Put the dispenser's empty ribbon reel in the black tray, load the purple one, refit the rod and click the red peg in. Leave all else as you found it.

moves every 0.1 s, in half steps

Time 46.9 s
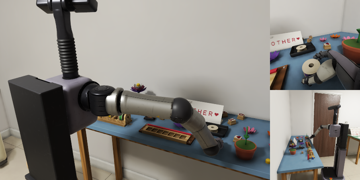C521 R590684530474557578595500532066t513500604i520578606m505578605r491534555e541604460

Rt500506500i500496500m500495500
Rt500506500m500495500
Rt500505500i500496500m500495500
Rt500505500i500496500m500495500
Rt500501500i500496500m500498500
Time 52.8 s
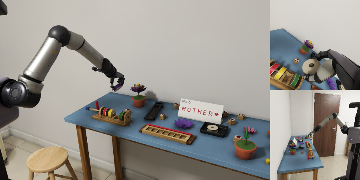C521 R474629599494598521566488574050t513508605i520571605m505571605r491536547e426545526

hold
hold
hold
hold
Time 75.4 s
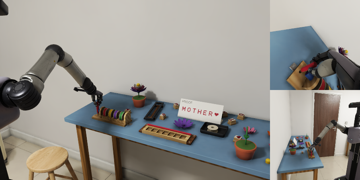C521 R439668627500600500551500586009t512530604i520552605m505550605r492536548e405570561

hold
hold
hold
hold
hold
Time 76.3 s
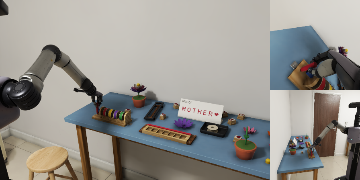C521 R439668626499600502552499586009t512530604i520552605m505550605r492537547e401570562

R498498493511500498500e467508508
R499498494509502498500
hold
R499502498
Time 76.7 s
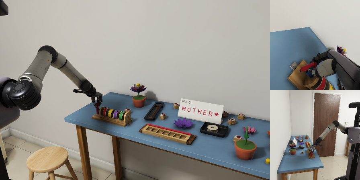C521 R439668625500600507552494585009t512530604i520552605m505550605r492537547e396571563

R498504500500500500500
R498506500
R498506500
R499506498
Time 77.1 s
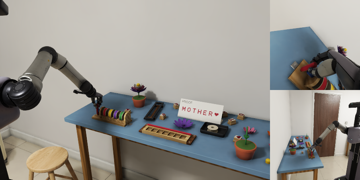C521 R439670625500600506552495585009t512530604i520552605m505550605r492537547e396572563

R498504500
R498502500
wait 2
Rt502514495i499491497m500494498
Rt502518494i498490497m499493497
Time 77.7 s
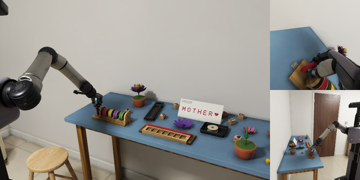C521 R439670625500600506552495585008t512530604i520551605m506549605r492537547e396573564

R498502500t502518493i498489496m499492497
R498504500
R498504500
R498506500
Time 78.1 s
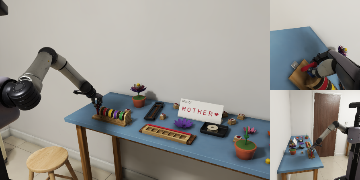C521 R439670625500600507552495585007t512530604i520552605m505549605r492537547e396573564

R498508500
R498510500
R498510500
R498512500
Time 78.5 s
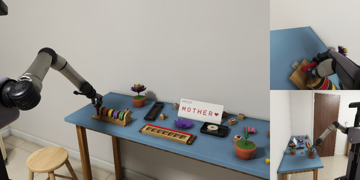C521 R439671625500600507552494585007t512530604i520552605m504549605r492537547e395574564

R498514500
R498514500
R499516498
R499518498
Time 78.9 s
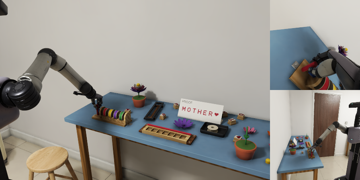C521 R438672625500600507552494585007t512531604i520552605m504549605r492537547e395575564

R499520498
R500520500
hold
Ri498487495
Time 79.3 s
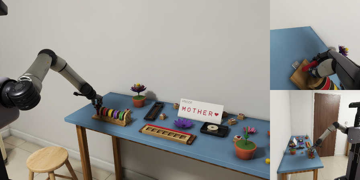C521 R438673625500600507552494585006t512531604i520552605m504547604r492537547e395576565

R499514498
hold
hold
hold
R499508494
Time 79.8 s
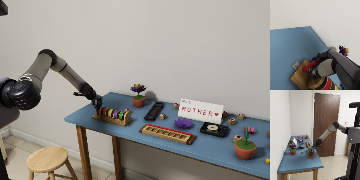C521 R438673626500600507552494585006t511531604i520552605m504547604r492537547e395576565

R499504496
R501502496
R501500496
Rt505516494i497486495m501495498
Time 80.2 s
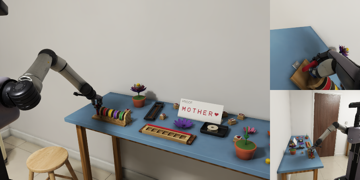C521 R438673626500600507552494585006t511531604i520552605m504547604r492537547e395575565

hold
hold
R499500496
hold
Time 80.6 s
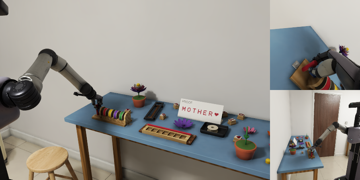C521 R439673625500600507552494585007t512531604i520553605m506547604r492537547e395575565

Rm499496498
hold
hold
hold
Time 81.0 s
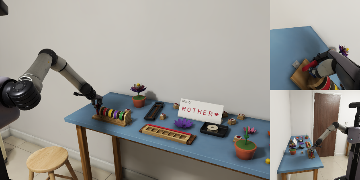C521 R438673625500600507552494585007t512531604i519553605m505547604r492537547e395575565

hold
R501494496t503514495i498488496m500497499
R503490497501500502500t503513496i498489496
R509488498504500507500t503512496m500498499
R513490499508500510500t503511496i499488496
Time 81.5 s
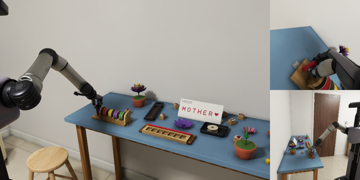C521 R439672625498600507552495585007t512531604i519553605m505547604r492537547e397574564

R511490498m500499499
R506492499505500505500i499489496
Rm500501500
Rt503511496m500501501
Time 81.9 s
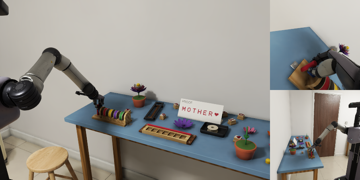C521 R440672625494599510552495585007t512530604i520552605m505547604r492537547e400574563

Rt503510497i498490497m499497499
hold
hold
R495496497501500496500e485502503
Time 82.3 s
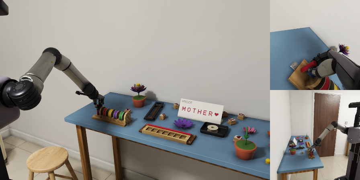C521 R440672625494599510552495585006t512530604i519552605m504544603r492537547e401574563

R491498496502500492500e469506507
R489498495502500492500e468506507
Re483504504
R497502497
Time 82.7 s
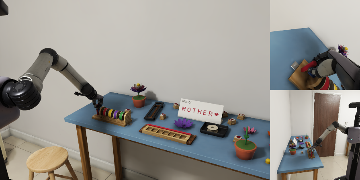C521 R439672625498599511552492585006t512530604i519552605m504544603r492537547e396575564

R499504498e506502499
R499504498
R499506498
hold
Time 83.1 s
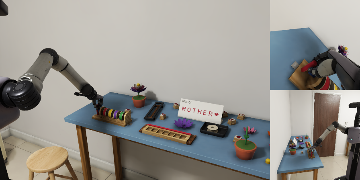C521 R439672625498599511552491585005t512530604i519552605m504544603r492537547e397575564

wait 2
R498502500
R498498500
R498494500
R499490498
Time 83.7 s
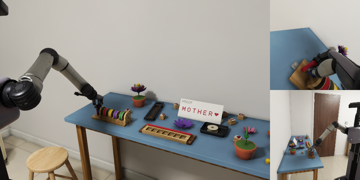C521 R439672625498599511552492585006t512530604i519552605m504544603r492537547e397574564

hold
hold
hold
hold
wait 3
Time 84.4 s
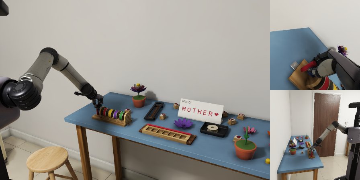C521 R439671625498599511552492585006t512530604i519552606m504544603r492537547e397574564

Re509496498
Re522490493
Re535486490
Re540486487
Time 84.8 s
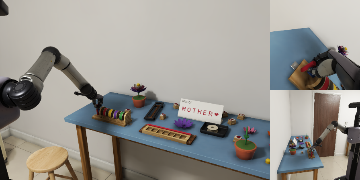C521 R439671625498599511552492585006t512530604i519552606m504544603r492537547e400572563

Re540488487
Re538490487
Re536490486
R498496500502500499500e531494489
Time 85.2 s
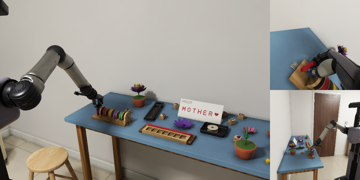C521 R439671625498599511552492585006t512530604i519552606m504544603r492537547e407571561

R496496499506500493500e509498496
R497498497509500490500
R497500497509500488500
R499502498509500490500
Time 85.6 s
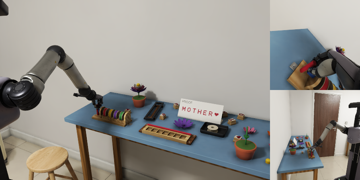C521 R439672625503599516551485584006t512530604i519552606m504544603r492537547e407571561

R499502498506500493500
Rt502510497
hold
R498500500
hold
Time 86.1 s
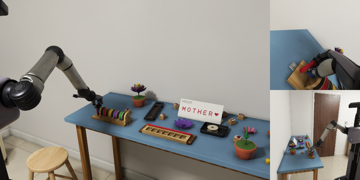C521 R439672625505598517551483584005t512530604i519552606m504544603r492537547e405572561

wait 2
R498502500
R500504500
R500506500
R500506500498500500500
R500508500
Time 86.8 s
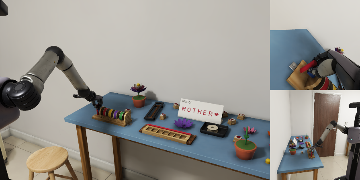C521 R440672625505598517551483584002t512533604i519550605m504544603r492537547e405572562

R498510500
Rt501507497i501498499
R496508499t501507498i501499500
hold
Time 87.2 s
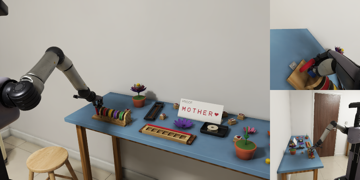C521 R440673625506598517551483584000t513538602i519547604m504544602r492537547e405573562

Rt501505498
Rt501505498i500497499m500498500
hold
hold
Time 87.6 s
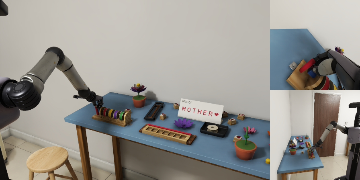C521 R440673625506598517551482584000t513539602i520547604m504544602r492537547e405573562

R496502499
R496498499
R496494499
R494492499
Ri499497499
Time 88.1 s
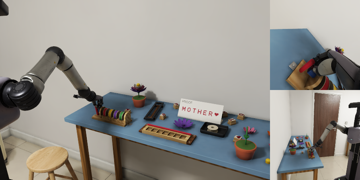C521 R440673625505598516551483584000t513539602i520547604m504544603r492537547e405572562

R496492499
R496494499
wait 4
Rt501502499i500499500m500499500r500499501
Rt500493501i500504500m501506501r500498503
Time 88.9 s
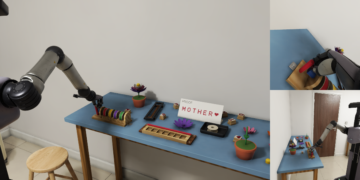C521 R440672625505598516551483584000t513539602i519547604m504544603r492537547e405572562

Rt500483503i501511501m501513502r500498505
Rt500481503i501513501m501515502r500497506
Rt501482502r500499506
Rt500491500i500504500
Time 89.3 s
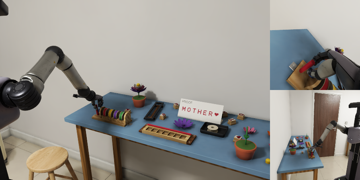C521 R439672625505598517551483584025t513521605i520559605m506559605r492533554e405572562

Rt500497500
hold
hold
hold
R499488498
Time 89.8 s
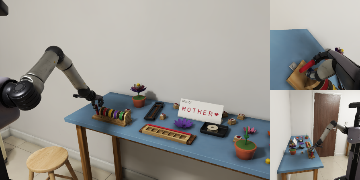C521 R440672625505598516551483584030t513518605i520560605m506560606r492534555e405572562

R499468498
R497448497502500499500
R492438492505500497500
R481446483510500492500
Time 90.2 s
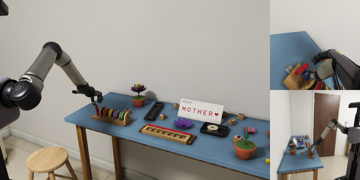C521 R439664625506598518551481584030t513518605i520560605m506560606r492534555e404566559

R466466469520500486500
R455486458527500482500e437488503
R448496450532502477500e447500508
R447498446535502476500e463508509
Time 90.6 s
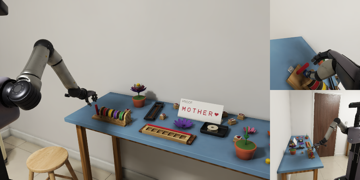C521 R432661618517593534548462579030t513518605i520560605m506560606r492534555e395563559

R448500444535502476500e477518511
R450502445535502476500e488526514
R449504448532502477500e500534516
R455502456528502480500e508534516
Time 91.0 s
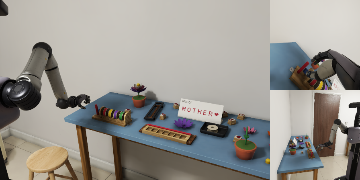C521 R424660609530581551542441569030t513518605i520560605m506560606r492534555e392566561

R465502467522502485500e511532515
R477500478515500489500e510524511
hold
R495500495
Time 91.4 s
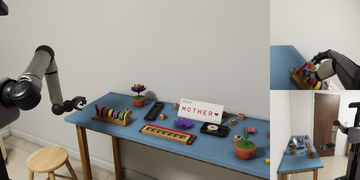C521 R420660606535574558538433563030t513518605i520560605m506560606r492534555e393571563

hold
hold
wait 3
R504498507495500505500t500504499i500499500m500498499
R513498515488500507500t501509499i499497500m500496499r500500499e528478488
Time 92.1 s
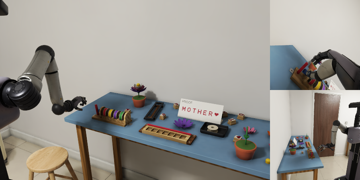C521 R421660607534575556539434564027t513520604i520559605m506559605r492534555e393570563

R524496527478500513500t500503500i500499500m500499500r500500499e549462477
R531496534471500518500t500499500r500500501e551454469
R536494540466500521500r500500501e541452467
R535494541464500522500e532458469
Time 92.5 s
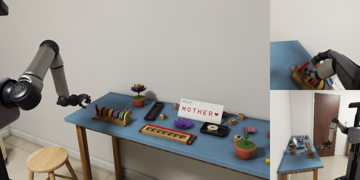C521 R426661612525587542545451574025t513521604i520559605m506559605r492534556e401564558

R537492544464500522500
R537492544464500522500
R539494542464500522500
R537494542464500522500
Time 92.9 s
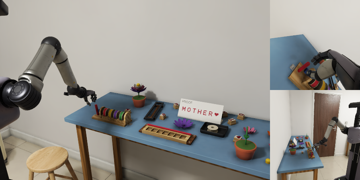C521 R433660619513597522550474583026t513521604i520559605m506559605r492534556e405559555

R535496541464500522500
R532496539466500521500
R523496530473500516500
R515496522481498512500
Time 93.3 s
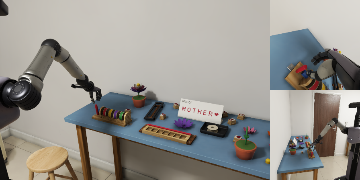C521 R438660625502600503552496585026t513521604i520559605m506559605r492534556e403562557

R507496512
hold
hold
hold
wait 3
